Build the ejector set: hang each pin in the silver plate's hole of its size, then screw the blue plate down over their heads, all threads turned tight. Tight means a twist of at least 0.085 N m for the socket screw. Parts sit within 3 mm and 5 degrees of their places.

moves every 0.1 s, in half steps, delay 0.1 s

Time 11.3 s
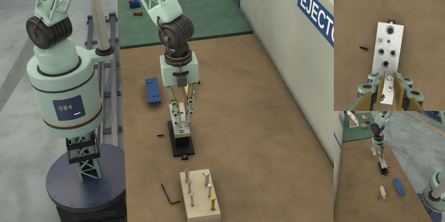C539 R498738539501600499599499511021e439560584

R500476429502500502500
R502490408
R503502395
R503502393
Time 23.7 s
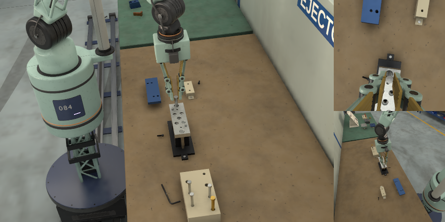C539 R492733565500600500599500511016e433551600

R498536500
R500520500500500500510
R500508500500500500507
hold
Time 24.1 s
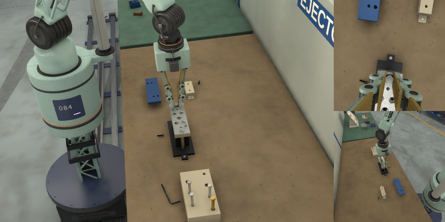C539 R492740565501600500599499511016e438555596

hold
hold
hold
hold
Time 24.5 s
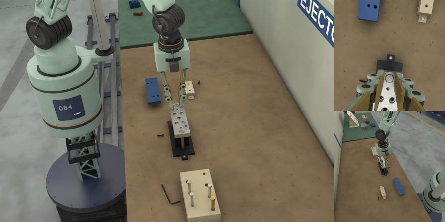C539 R492740565501600500599499511023e438555596

hold
R500488498
R501476494
R503466475
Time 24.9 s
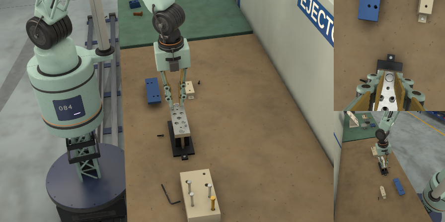C539 R492738564501600500599499511023e438555597

R506464450
R506476421500500502500
R507492403
R510504392
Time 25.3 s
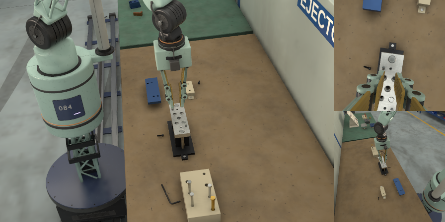C539 R493732552501600500599499512023e434553594

R509502392
R510500392
R510502392
R510502392
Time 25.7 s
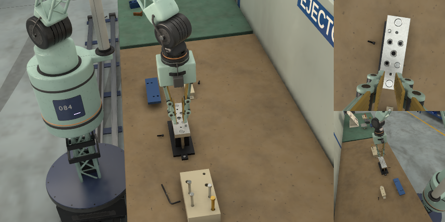C539 R496732529500600502599500512023e436559581

R509502392
R510502390
R510502390
R510502390
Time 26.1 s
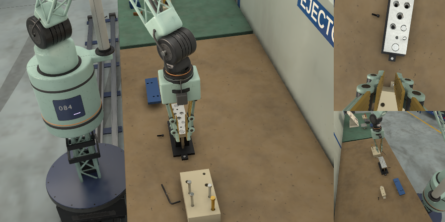C539 R498732506500600502599500512023e437567568

R509502392
R509504392
R509506394
R511520402
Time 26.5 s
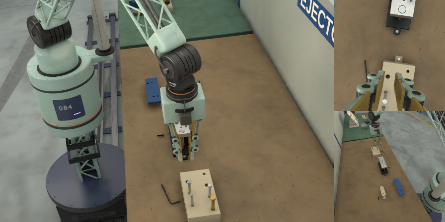C539 R499733483500600502599500512023e438576555

R507536417
R506546450
R503542477
R501530494
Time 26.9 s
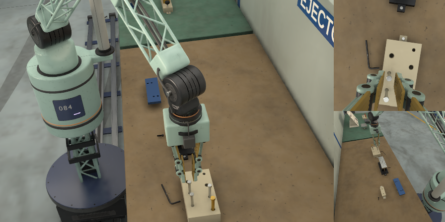C539 R501740469500600502599500511023e441587544

R500518500
R500508502
hold
hold
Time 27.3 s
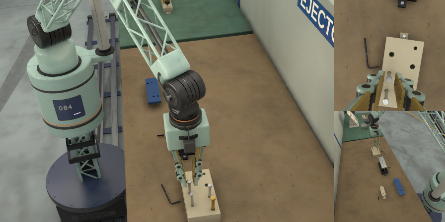C539 R501743469500600500599500512023e442588543

hold
R500500500500500500484
hold
hold
hold
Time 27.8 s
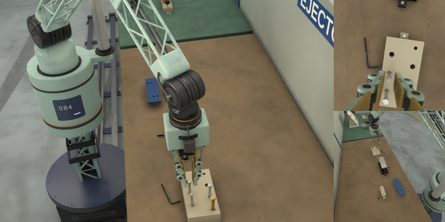C539 R501743469500600500599500512015e442588543

hold
hold
R500498500
R500488500
R500470500
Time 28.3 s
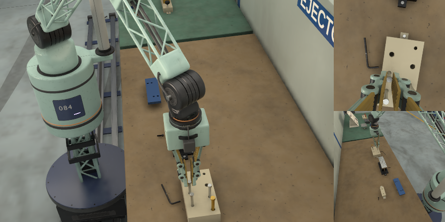C539 R501743469500600500599500511012e442588543

R500444502
R499420506
R497406523
R495406546
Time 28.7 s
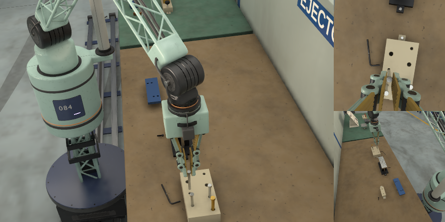C539 R501730470501600500599499511012e439583547

R491426573
R489452596
R488478609
R486492613
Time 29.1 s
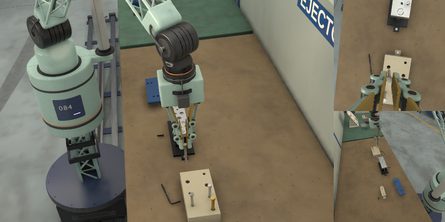C539 R499716486501600498599499511012e433569560

R486500613
R487502615
R485502615
R485502615
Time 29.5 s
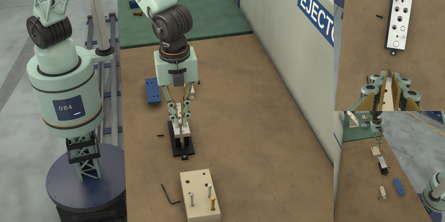C539 R496715510501600498599499511012e429559575

R484502613
R487504607
R491516586
R492526559
